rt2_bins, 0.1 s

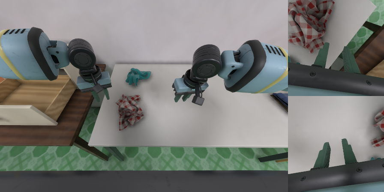R 480 -167 180, 15 4 -99, -14 99 2, 28. L 486 188 182, 0 1 -100, -31 95 1, 32. Base. Head 0 50. Camera 192 0 544, 64 0 -77, 0 -100 0

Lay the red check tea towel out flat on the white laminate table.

0 135 141 121 130 123 133 191 136 126 121 128 127 138 181 128 128 128 128 128
